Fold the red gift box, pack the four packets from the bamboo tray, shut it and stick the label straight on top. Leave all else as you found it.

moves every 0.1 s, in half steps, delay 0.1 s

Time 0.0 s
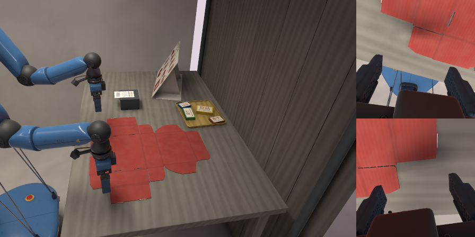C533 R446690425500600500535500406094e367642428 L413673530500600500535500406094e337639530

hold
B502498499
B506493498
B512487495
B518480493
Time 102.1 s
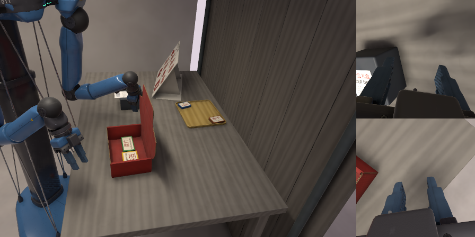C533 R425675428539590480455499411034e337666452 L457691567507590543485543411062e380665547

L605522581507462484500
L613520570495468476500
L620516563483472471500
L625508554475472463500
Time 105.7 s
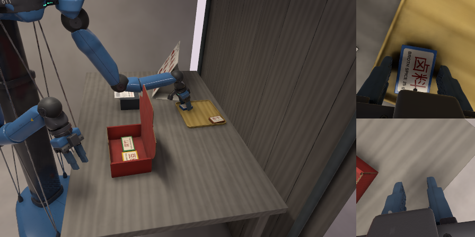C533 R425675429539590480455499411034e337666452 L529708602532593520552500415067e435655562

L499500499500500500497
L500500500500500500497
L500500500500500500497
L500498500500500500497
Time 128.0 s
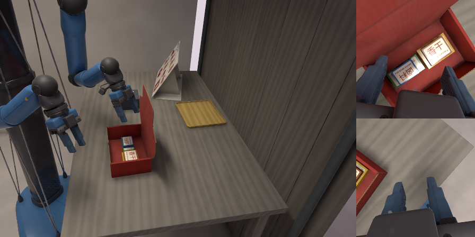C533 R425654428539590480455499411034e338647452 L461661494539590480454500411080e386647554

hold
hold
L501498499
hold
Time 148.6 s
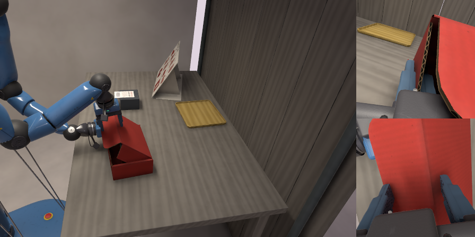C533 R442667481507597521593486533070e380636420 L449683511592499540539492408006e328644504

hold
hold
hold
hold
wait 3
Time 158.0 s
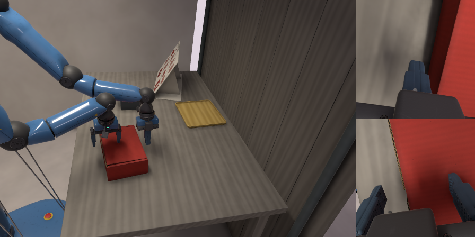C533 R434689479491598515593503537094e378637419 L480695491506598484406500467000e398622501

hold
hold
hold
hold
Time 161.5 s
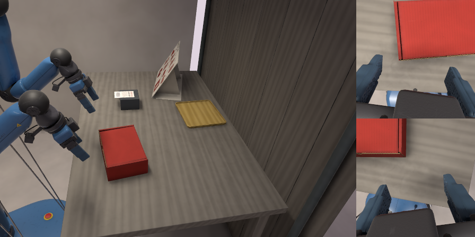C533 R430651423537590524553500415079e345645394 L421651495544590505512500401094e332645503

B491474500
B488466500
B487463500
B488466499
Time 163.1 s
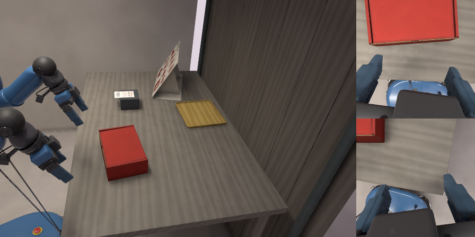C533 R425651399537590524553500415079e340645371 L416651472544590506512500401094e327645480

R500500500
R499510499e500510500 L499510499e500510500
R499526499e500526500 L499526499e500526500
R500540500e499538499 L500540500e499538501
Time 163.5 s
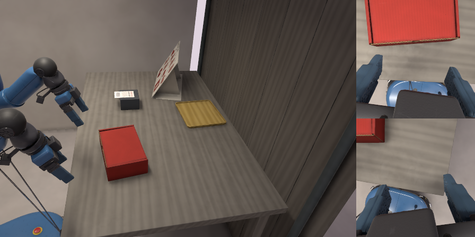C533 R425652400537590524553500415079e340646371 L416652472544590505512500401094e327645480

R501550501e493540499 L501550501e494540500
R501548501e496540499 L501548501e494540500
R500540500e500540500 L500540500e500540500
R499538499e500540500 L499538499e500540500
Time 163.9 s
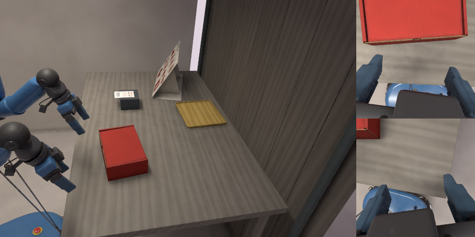C533 R426663400537590524553500415079e339654371 L416663472544590505512500401094e325654480

R499538499e500540500 L499538499e500540500
R500532500e504540501 L500532500e506542500
R500518500e511532502 L500518500e510534498
hold
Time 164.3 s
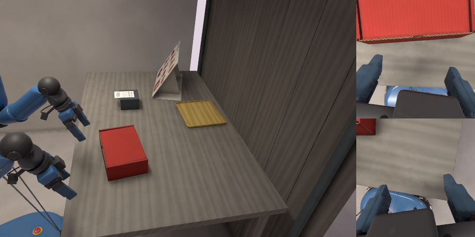C533 R425671400537590524553500415079e339663371 L416670472544590505512500401094e326663480

hold
R500500500
hold
hold
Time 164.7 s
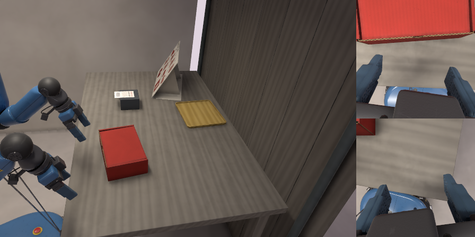C533 R425671400537590524553500415079e341665371 L416671472544590505512500401094e327665480

L505502535506508503500
L511506587517522505500
L514508620521532506500
L513508630523536505500
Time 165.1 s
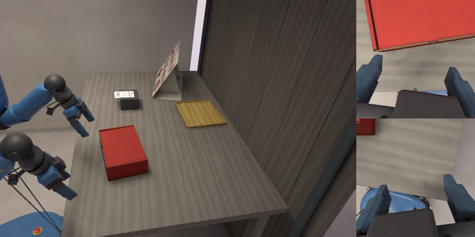C533 R425671400537590524553500415079e340665371 L418671484542590508501508400094e328665479

L511508631524536503500
L510508630524536503500
L510506630524536503500
L509506628524536503500
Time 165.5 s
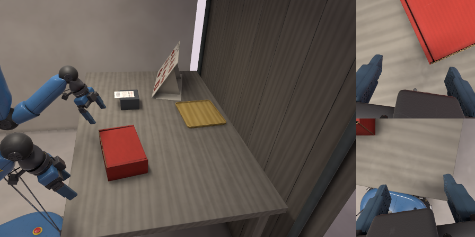C533 R425671400537590524553500415079e340665371 L420673513542590511474524407094e334665480

L507508630524536501500
L506506631524538501500
L504506630524538501500
L503506629523536499500
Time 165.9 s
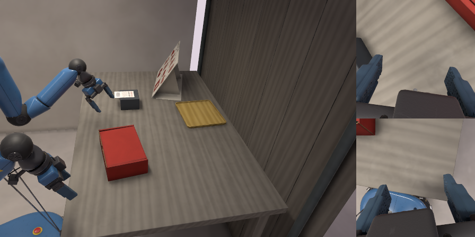C533 R425671400537590524553500415079e340665371 L422675541545588514449538423094e342664487

L502504630524536498500
L502502630524538498500
L500504629523538496500
L499504630524538495500
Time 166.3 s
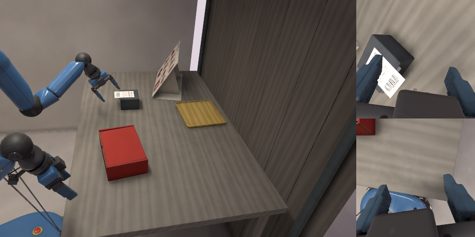C533 R425671400537590524553500415079e340665371 L422676566549586515432548444094e349661501

L499502630525538493500
L499500627525538493500
L499498592518528495500
L500498541510512498500
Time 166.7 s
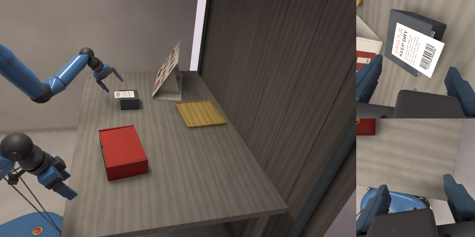C533 R425671400537590524553500415079e340665371 L422677597558581513422559478094e353653518

L502498507504502498500
hold
hold
hold
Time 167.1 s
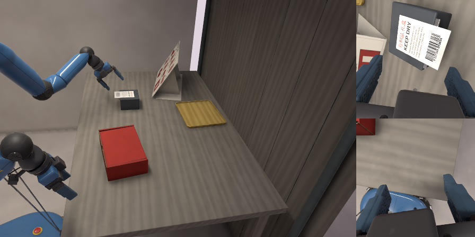C533 R425671400537590524553500415079e340665371 L422677599559580514422560482094e353651522

hold
R497498500 L503502503
L504502501
hold
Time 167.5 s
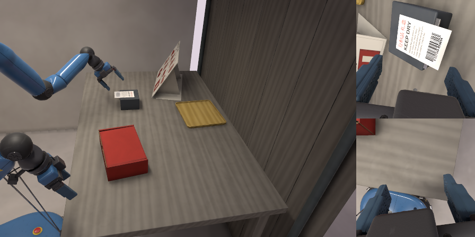C533 R425671400537590524553500415079e340665371 L422677599559580514422560481094e353651522

hold
hold
L487530488506502473460
L472558474512502446460
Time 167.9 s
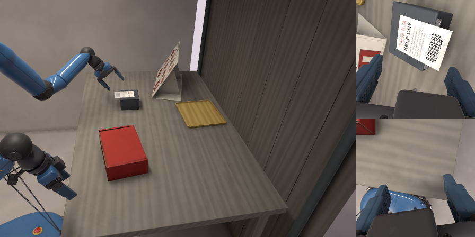C533 R425671400537590524553500415079e340665371 L423677599561578514424563483094e353651522

L471566470515500437460
L484554476515500443500
L515534492509498464460
L541512506504498487460
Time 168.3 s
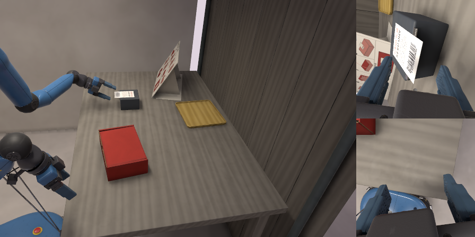C533 R425671400537590524553500415079e340665371 L418691594587545520456589490060e342660507

L534498507501500499460
L513494504499500501461
L500488500
L497488497
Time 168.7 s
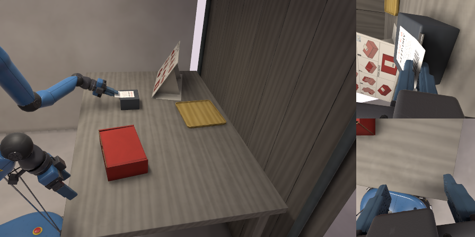C533 R425671400537590524553500415079e340665371 L424691595588543521459591490003e343659508

L496498496
hold
hold
hold
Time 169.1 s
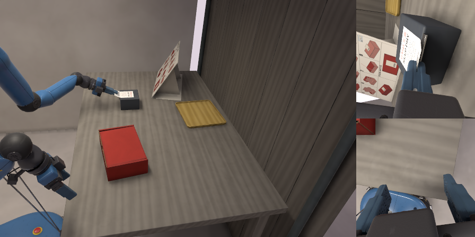C533 R425671400537590524553500415079e340665371 L423689595588543521459591490000e343660508

R517500532497484500460 L501472501501500496500
R533502564496470499460 L501442496503500491500
R541502576496466499460 L503430473502500486500
R539502575494466497460 L509430443501498482500
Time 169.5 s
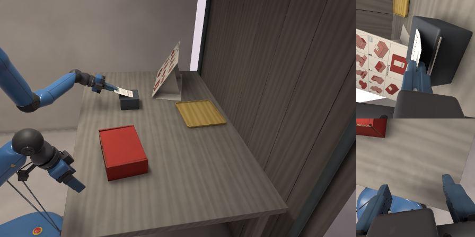C533 R430671409534590527565498424069e346665372 L424681594590538521463592491000e343660507

R541498574494466497460 L521448407497496486500
R541496571494466497460 L529470382494494495500
R541496571496466496460 L535486371493492502500
R542498572496466496500 L538492371493490504500
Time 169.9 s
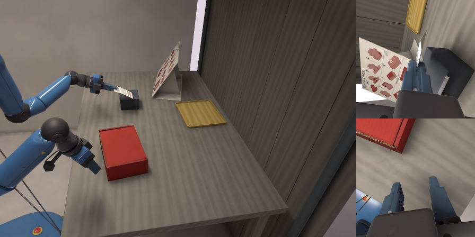C533 R439671425528591530582494443039e361663379 L428672573591533524469594487000e338664492

R543496571496466496500 L537496373492490506500
R543494571496468496500 L531498373495488506500
R542494572496468496500 L528498373499488504500
R539496572494468497500 L527496375503490503500
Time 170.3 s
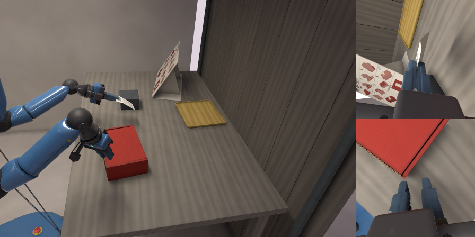C533 R449671441522592533594489466013e374659387 L436671544587538531466592481000e328665475

R538496568494468497500 L524496378507494498500
R535496565496468496500 L521498380507496496500
R532496568494468495500 L521500380508500491500
R532498571493468496500 L521506378510502490500
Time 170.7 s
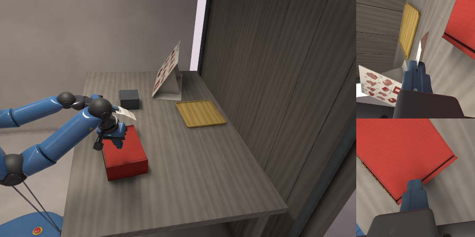C533 R457670456516593534599486491000e385652397 L441670518586535537469594483000e316663473

R525500570493468499500 L520514379511504488500
R521502569493468499500 L516518383512504484500
R513504565493468499500 L510520389511504480500
R506506561494470500500 L506516396509504476500
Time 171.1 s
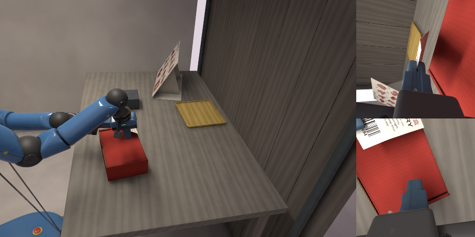C533 R462670471509595531598486517000e395642407 L444673491590522538479597493000e313663481

R500508555494472500500 L502514404509504473500
R497504535497482500500 L501508435506502479500
R499500513 L502502474
hold
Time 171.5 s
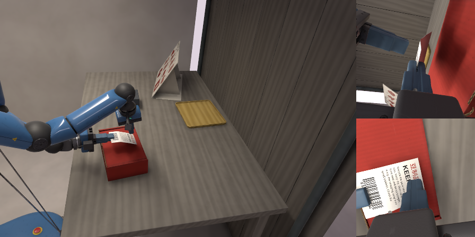C533 R462672481503596529593487533000e399633415 L445676474593505537495600498000e318664486

hold
hold
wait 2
L499498501
hold
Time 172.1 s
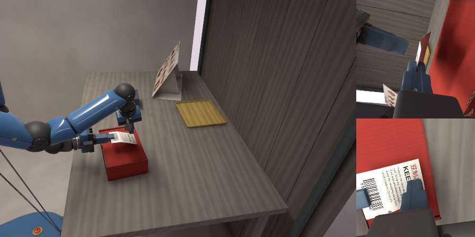C533 R462672481503596529594487533000e399633415 L445676474593505537495600498000e318664485

hold
R499522499 L497518500
R496544499 L496538499
R494554497 L494546497500502500500
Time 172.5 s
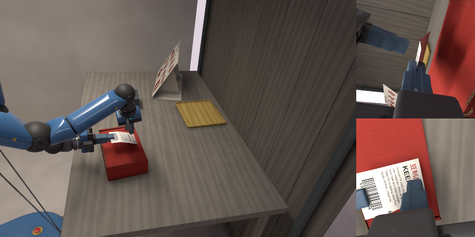C533 R462673481503596529594487533000e399633415 L445677475593505537495600498000e318664486

R494552497 L494542497
R497546497 L496526499
R499540499
R500532500 L500500500
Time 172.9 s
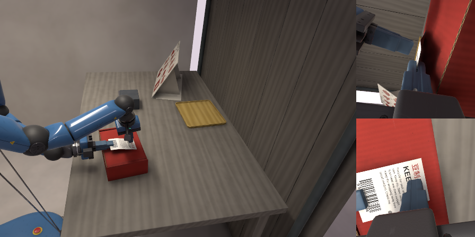C533 R461684481503596529594487533000e397636414 L444685474593505536495600498000e318664485

R500524500 L500500500500500500513
R500512500 L500498500
L500494500
L500492500
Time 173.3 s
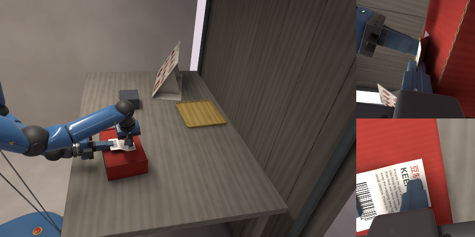C533 R461689481503596529594487533000e397636414 L444685474593505536495600498001e318664485

L496494499
L474494490
L450496480
L437496477
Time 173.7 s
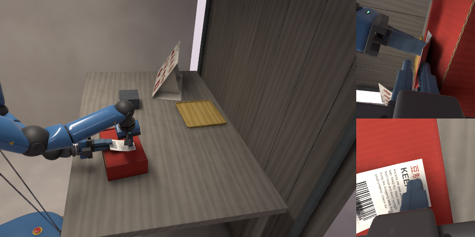C533 R461689481503596529594487533000e397636414 L441684473593505536495600498013e317663487

R499504499 L438496478
R489490495 L451498482
R474480490 L467498486
R461486486 L483498492
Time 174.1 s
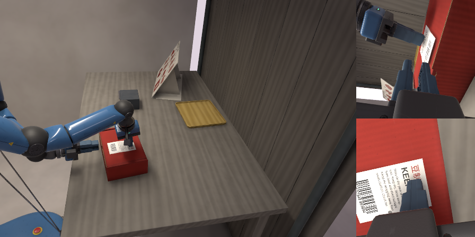C533 R460689480503596529594487533000e396637413 L428683469593505536495600498013e312661495

R454502482
R468516487
R490520496
R500514500
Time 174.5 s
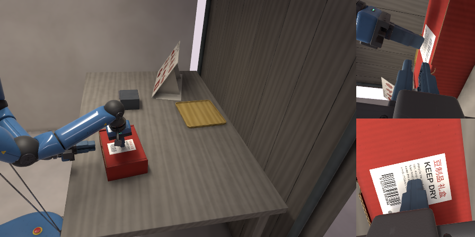C533 R453688477503596529594487533000e390644409 L426683468593505536495600498013e312661496

R500504500 L500500500
R490492496 L500500500
R476480491
R461484486
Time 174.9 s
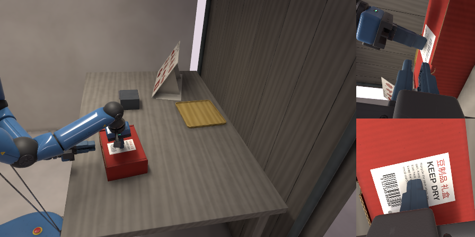C533 R451689477503596529594487533000e389645409 L426683468593505536495600498013e312661496

R456502483
R470516488
R490520496
R500514500
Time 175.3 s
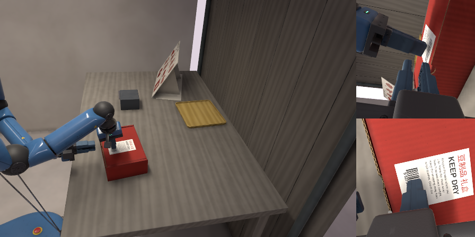C533 R444688474504596529594487533000e383650405 L426683467593505536495600498013e312661496

hold
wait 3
L501500499
hold
hold
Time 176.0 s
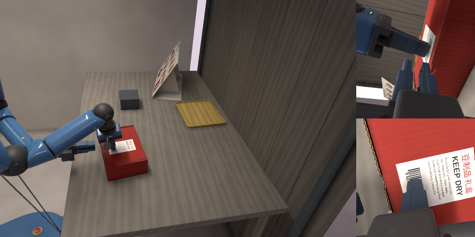C533 R443690474503596529594487533000e383650405 L426683467593505536495600498013e312661496

hold
R503478500
R504450498500500500540 L503494500500500500540
R520426491500500500540 L500462500500500500540
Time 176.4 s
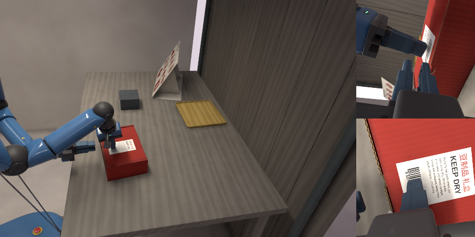C533 R444687474503596529594487533000e383650405 L426683467593505536495600498013e312661496

R536416479500500500540 L500430500500500500540
R550408467500500500540 L499416499500500500540
R554414466500500500540 L500420500500500500540
R535446478500500500540 L500450500500500500540
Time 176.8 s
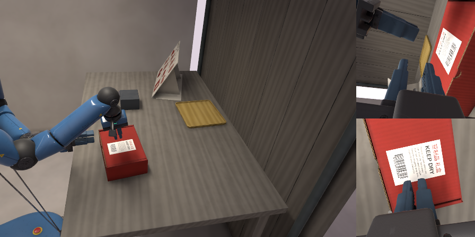C533 R452668468504596529594486533016e390645407 L426668467593505536495600498031e311661497

R512482493500500500540 L500482500500500500532
R500498500499500499540
R499500501499500499540
R499500501500500500528
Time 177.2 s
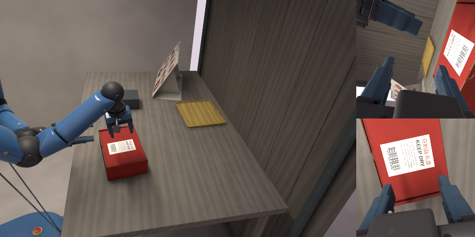C533 R455664466504596529593486533073e394642407 L426664467593506536495600498068e310660497

hold
hold
hold
hold
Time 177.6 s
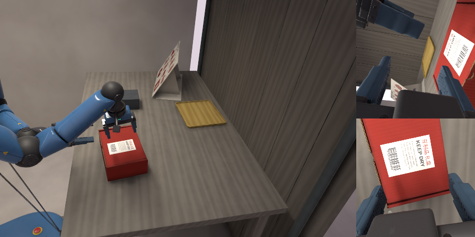C533 R455664467504596529593486533094e394642407 L426664467593506536495600498070e310660497

hold
hold
hold
hold
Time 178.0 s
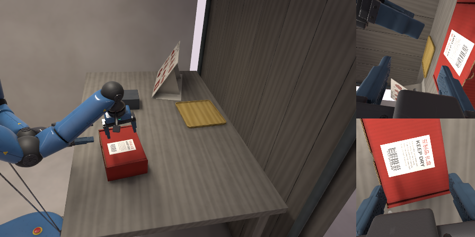C533 R455664467504596529593486533094e394642407 L426664467593506536495600498070e310660497

hold
hold
hold
hold
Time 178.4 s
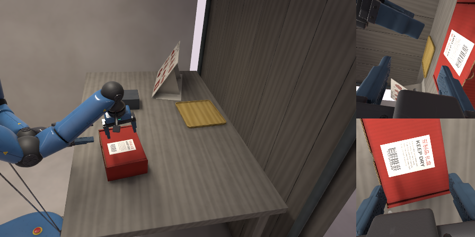C533 R455664467504596529593486533094e394642407 L426664467593506536495600498070e310660497

done
